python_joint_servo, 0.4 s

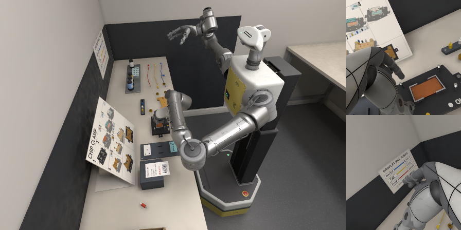R joints 0 85 67 139 -102 97 -61, 394 -379 436, 80 41 -44, 48 -88 5, 104, tips 9 -10 133, 25 112 135, 7 113 135, -11 113 131. L joints 70 40 -61 119 -138 86 -87, 541 -20 84, 6 -25 -97, -100 0 -6, 34, tips 13 -16 134, 16 -84 135, 7 -47 80, -11 -44 71. Torso joints 727. Base. Camera 571 818 891, -9 -73 -67, -99 14 -2
right.servo_j([0.003, 1.489, 1.173, 2.425, -1.788, 1.691, -1.062])
right.gripper.move(0.104)
right.move_thumb(0.009, -0.010, 0.133)
right.move_index(0.025, 0.112, 0.135)
right.move_middle(0.007, 0.113, 0.135)
right.move_ring(-0.011, 0.113, 0.131)
left.servo_j([1.230, 0.695, -1.068, 2.081, -2.400, 1.494, -1.517])
left.gripper.move(0.034)
left.move_thumb(0.013, -0.016, 0.134)
left.move_index(0.016, -0.084, 0.135)
left.move_middle(0.007, -0.047, 0.080)
left.move_ring(-0.011, -0.044, 0.071)
torso.move(0.727)
base.move(0.000, 0.000, 0.000)

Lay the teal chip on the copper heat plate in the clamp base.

right.servo_j([0.002, 1.487, 1.172, 2.425, -1.790, 1.691, -1.064])
left.servo_j([1.121, 0.996, -1.020, 2.298, -2.353, 1.397, -1.551])
left.gripper.move(0.033)
left.move_index(0.016, -0.085, 0.135)
